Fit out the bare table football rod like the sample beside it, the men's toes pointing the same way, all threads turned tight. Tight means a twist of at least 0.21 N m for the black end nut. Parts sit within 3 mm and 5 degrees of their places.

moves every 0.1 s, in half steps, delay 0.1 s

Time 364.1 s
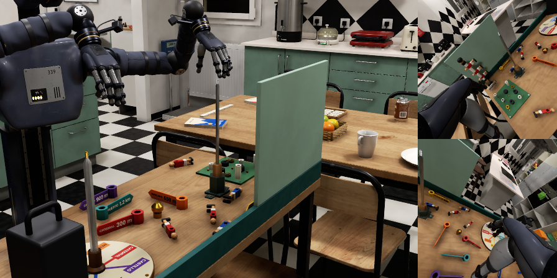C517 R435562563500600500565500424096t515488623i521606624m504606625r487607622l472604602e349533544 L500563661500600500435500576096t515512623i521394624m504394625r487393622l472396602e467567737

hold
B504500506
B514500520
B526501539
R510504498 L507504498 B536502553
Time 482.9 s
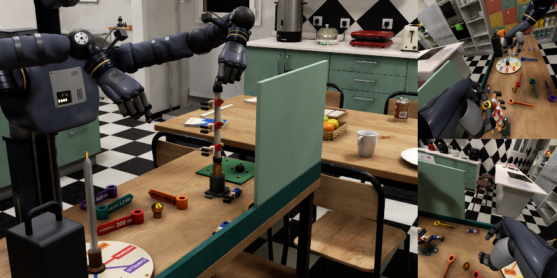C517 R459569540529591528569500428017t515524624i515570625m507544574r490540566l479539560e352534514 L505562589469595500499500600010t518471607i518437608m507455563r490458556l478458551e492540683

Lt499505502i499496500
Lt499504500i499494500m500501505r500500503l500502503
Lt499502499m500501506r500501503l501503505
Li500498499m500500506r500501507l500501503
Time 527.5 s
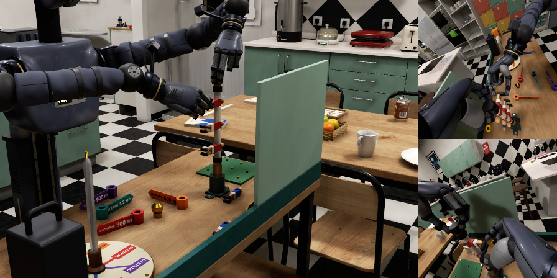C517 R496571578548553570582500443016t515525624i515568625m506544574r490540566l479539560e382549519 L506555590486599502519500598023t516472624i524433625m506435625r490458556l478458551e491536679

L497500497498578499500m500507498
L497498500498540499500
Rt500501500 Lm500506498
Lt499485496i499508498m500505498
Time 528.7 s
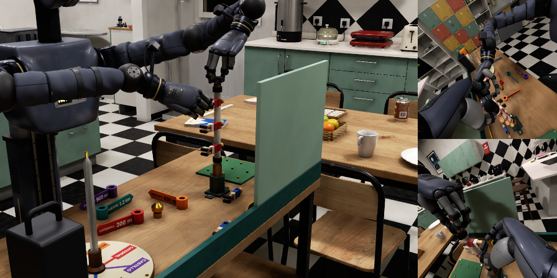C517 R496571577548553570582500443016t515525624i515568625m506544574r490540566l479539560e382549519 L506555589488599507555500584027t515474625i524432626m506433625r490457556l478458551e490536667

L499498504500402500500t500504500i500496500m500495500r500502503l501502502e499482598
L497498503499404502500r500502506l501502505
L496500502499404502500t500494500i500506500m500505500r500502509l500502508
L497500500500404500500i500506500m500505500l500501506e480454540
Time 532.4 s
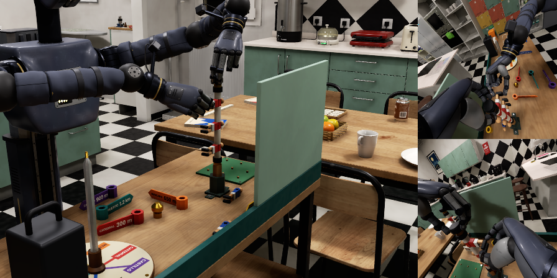C517 R496571578548553570582500443014t515527624i515568625m506544574r490540566l479539560e382549519 L506555590486599501506500600032t516477625i524429625m506429625r490457557l478458551e491534683

L497500500499404502500t499493500i499505500m500505500r500502508
L497500500500410500500t499493500i500505500m500505500e478450518
L497498500498446499500t500494498i500503499m500503499
L498498499t503482494i499509497m500508496r500500498l500499499
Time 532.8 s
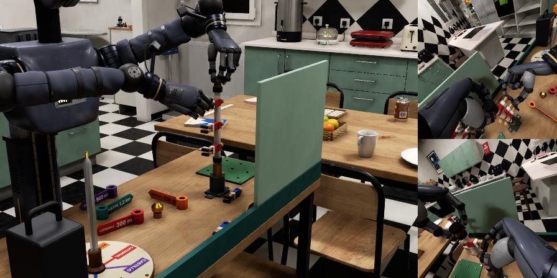C517 R496571577548553570582500443016t515525625i515568625m506544574r490540566l479539560e382549519 L505555590489599492440500580026t514473625i524432626m506432626r490460566l479461559e487525692

L503500500499502502500t505471489i498514496m500514494r500500497l501500497
L503500500502514501500t505471489i498514496m499514494r500500497l501499497
L500498500502544501500t505471488i497515495m499515494r500500497
L498498499500578500500t505472489r500500497l501499498
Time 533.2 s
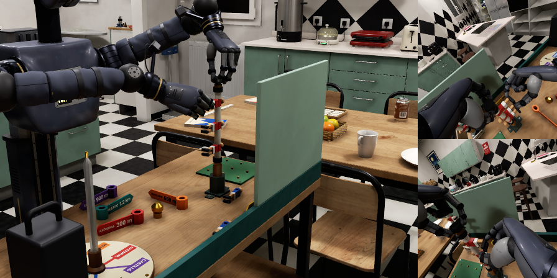C517 R496571577548553570582500443016t515525625i515568625m506544574r490540566l479539560e382549519 L505555590489599492441500581021t515470624i524434625m506434625r490460563l479461556e487526692

L503498497498594499500t503473490i498514496m500513495r500500497l500500498
L503498497500596500500t500474490m500511496r500500497l500500498e514534449
L500498497500596500500t497475491i499513496m501508497r500499497l500500498
Rt500502499 L497498497498598499500t496477492i498512496m501507497l500499498
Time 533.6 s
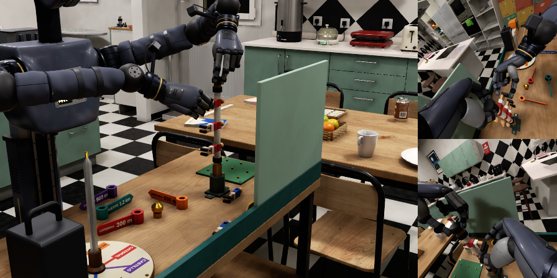C517 R496572578548553570582500443017t515524625i515568625m506544574r490540566l479539560e382549519 L506555590486599499495500600021t520471624i524434625m505436624r490460560l479460554e490533686

L498498496498598499500t496479493i498511497r500499498l500499498
R501500498t500503499 L498498496500592500500t495480493m500507497
L496498499500558500500i499510497r500499498l500499499
R498498499 L494498501501522498500t494481494m500506498
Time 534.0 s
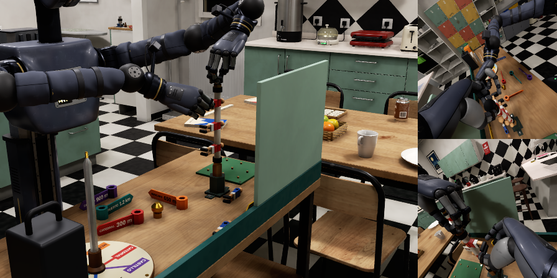C517 R496572577548553570582500443017t515524624i515568625m506544574r490540566l479539560e382549519 L506555589488599508565502576021t519471624i523433625m506435624r490459557l478459552e488536660

Rt501504500 Lr499499499
Lt494480493i499511497m501507498
Rt501505500
hold
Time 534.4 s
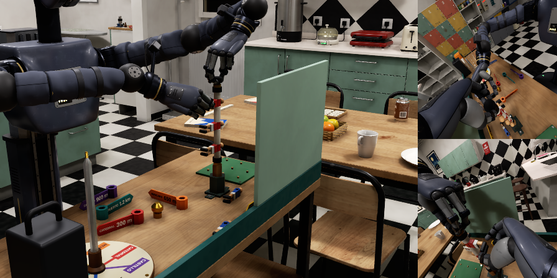C517 R496571577548553570582500443017t515524625i515568625m506544574r490540566l479539560e382549519 L506555590489599509568501574022t518471624i524434625m506435625r490458556l478458551e488536660

Rt501505499
Rt501505499 L499498502
Rt501497499i500507500 Lt497489497i499505499m500504499
Rt501496499 Lt500499500i500501500m500501500
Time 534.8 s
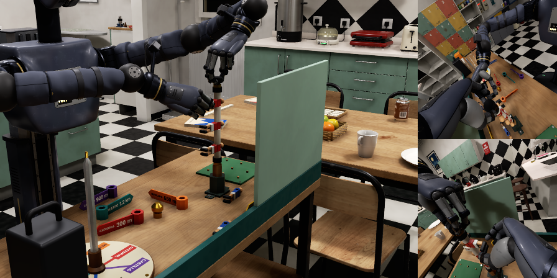C517 R496571577548553570582500443017t515524625i515569625m506544574r490540566l479539560e382549519 L506555590489599509568500574022t517471624i524434625m506435625r490458556l478458551e488535660

Rt501496499 Lt500501500i500499500m500499500
Rt501497499 Lt500502500i500498500m500497500
Rt500498500 Lt499503500i500496500m500496500
Lt499507500i500493500m500493500r500501502l500501501
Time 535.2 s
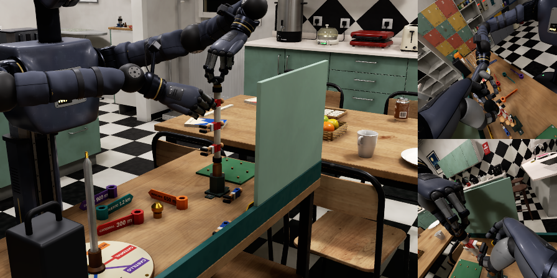C517 R496571577548553570582500443025t516520624i515575625m506544574r490540566l479539560e382549519 L506555589490599509568500573026t518474625i524432625m506433625r490458556l478458551e488535660

Lt498509500i500493500m500492500r500501504l501502503
Rt499500501 Ll501502505
Lt498503500m501497500r500501506
hold
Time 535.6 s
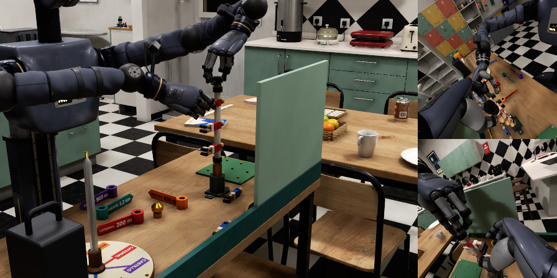C517 R496571577548553570582500443026t515518624i515575625m506544574r490540566l479539560e382549519 L506555590490599509568500573043t516482625i524424625m506424625r490459560l479461555e488535660

Lr500501505l500500502
Lr500500502
Lr500500502l500500502
hold
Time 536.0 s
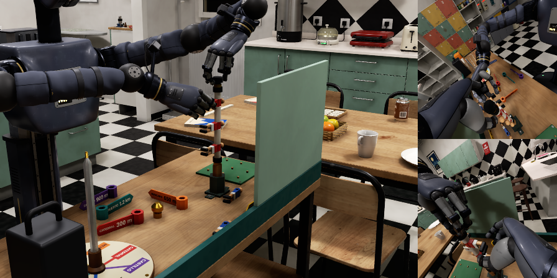C517 R496571577548553570582500443026t515518625i515575625m506544574r490540566l479539560e382549519 L506555590490599509568500573044t515483625i524424625m507424625r490460565l478461558e488535660

R497500495 L500490500l501500502
R488500483 L500472500e488478490
R477498471 L498462512
R468496463 L495464537
R461492463 L493474565
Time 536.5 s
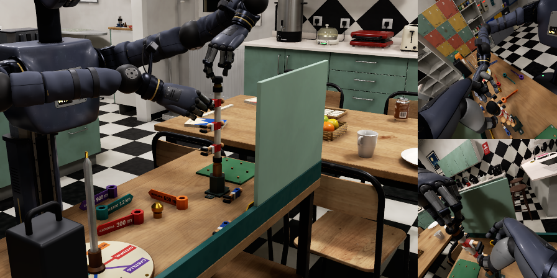C517 R494571574548553570582500443026t515518625i515575625m506544574r490540566l479539560e379549517 L506550590490599509568500573044t515483625i524424625m507424625r490460566l479461560e486532659

R450486466 L494482589
R446482471 L493486590
R452484476 L493490572e508502572
R467490483 L493494543
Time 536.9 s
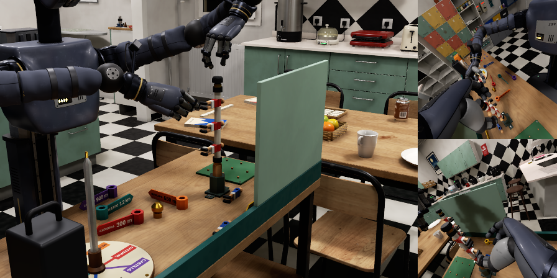C517 R483568566549553569582500443026t515518625i515575625m506544574r490540566l479539560e364548513 L504546609490599509568500573044t515483625i524424625m507424625r490460566l479461560e490533680

R485498490 L498498519
hold
hold
hold
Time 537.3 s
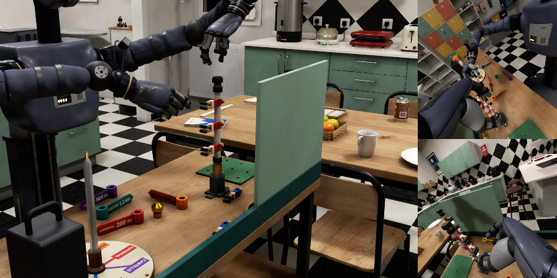C517 R479568564548553570582500443026t515518625i515575625m506544574r490540566l479539560e362548512 L504545613490599509568500573044t515483625i524424625m507424625r490460566l479461560e490533682

R499498502
hold
R499498502
hold
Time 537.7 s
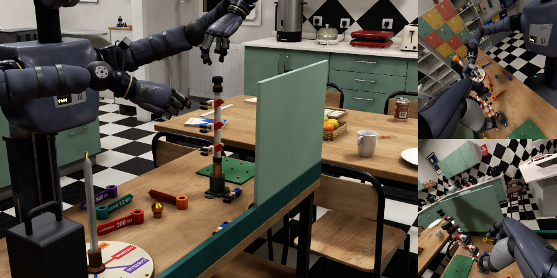C517 R479568564548553570582500443026t515518625i515575625m506544574r490540566l479539560e362548512 L504545613490599509568500573044t515483625i524424625m507424625r490460566l479461560e490533682

hold
hold
R517498514495500503500e526484509
R537500528488500508500e553472518
R552504540485500511500e574472527
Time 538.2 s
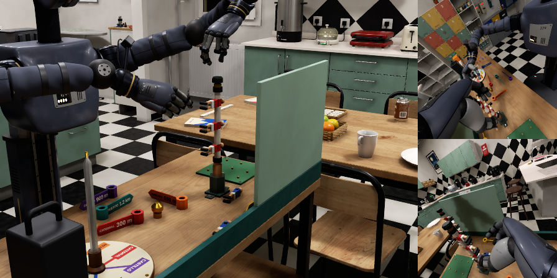C517 R483568567547557568582500443026t515518625i515575625m506544574r490540566l479539560e368545514 L503545612490599509568500573044t515483625i524424625m507424625r490460566l479461560e490533682

R557506547487500510500e575476531
R547510547491500505500
R533512538495500503500
R522512523
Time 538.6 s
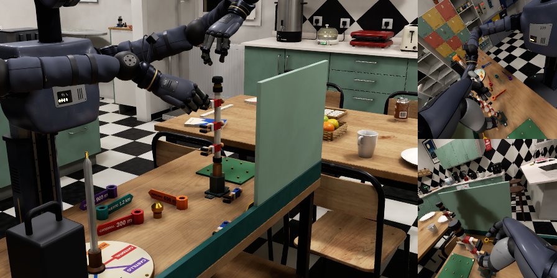C517 R493570576543564563583500444026t515518625i515575625m506544574r490540566l479539560e381541520 L504545613490599509568500573044t515483625i524424625m507424625r490460566l479461560e490533682

R515508513
R514504501
R514500496
R512500492
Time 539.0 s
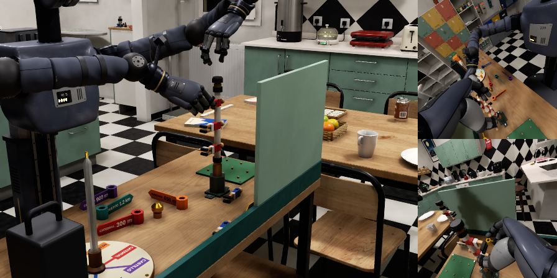C517 R496571577543565563583500443026t515518625i515575625m506544574r490540566l479539560e384542521 L504545613490599509568500573044t515483625i524424625m507424625r490460566l479461560e490533682

R509500492
R497500500
R484500510
R485498509
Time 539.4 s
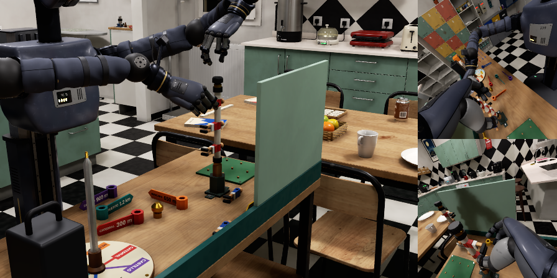C517 R496571577543564563582500443026t515518625i515575625m506544574r490540566l479539560e385542522 L504545613490599509568500573044t515483625i524424625m507424625r490460566l479461560e490533682

L497500500
R499498502
hold
R498500499
R489498485
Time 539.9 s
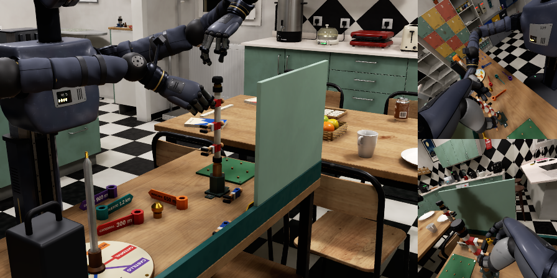C517 R495571578543564563582500443026t515518625i515575625m506544574r490540566l479539560e384542521 L504545613490599509568500573044t515483625i524424625m507424625r490460566l479461560e491533682

R477494471
R465488458
R453486453
R439486452e428494474
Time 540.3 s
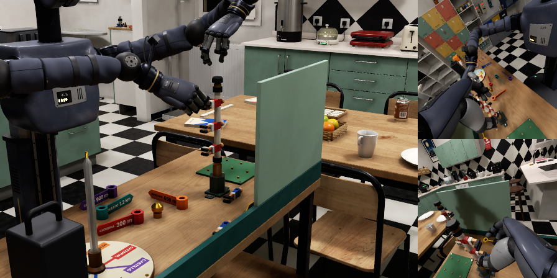C517 R490569571543564563582500443026t515518625i515575625m506544574r490540566l479539560e375542517 L504545613489599509568500573044t515483625i524424625m507424625r490460566l479461560e491533682

R430484453e421494476
R437486461e426498480
R453490472
R476496485
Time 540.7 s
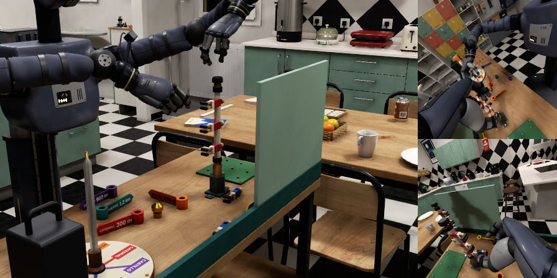C517 R477567563544564563582500443026t515518625i515575625m506544574r490540566l479539560e363541514 L503545613490599509568500573044t515483625i524424625m507424625r490460566l479461560e490533682

hold
hold
R502500501
hold
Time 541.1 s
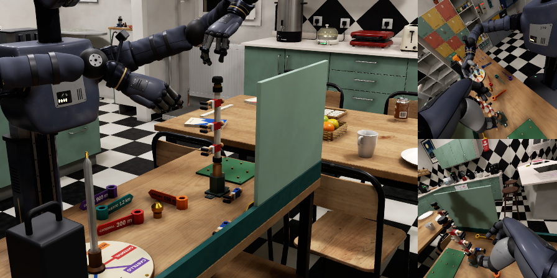C517 R474566561543564563582500443026t515518625i515575625m506544574r490540566l479539560e359542513 L504545613490599509568500573044t515483625i524424625m507424625r490460566l479461560e490533682

hold
R501500498 L500500500
hold
hold
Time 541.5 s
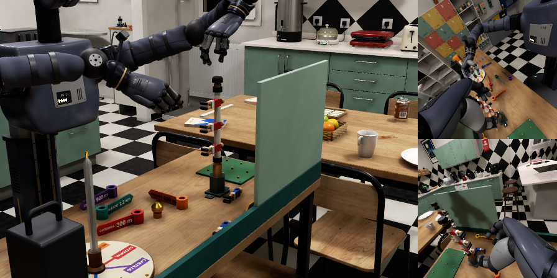C517 R474566561543564563582500443026t515518625i515575625m506544574r490540566l479539560e359542513 L503545613490599509568500573044t515483625i524424625m507424625r490460566l479461560e490533682

hold
hold
hold
hold
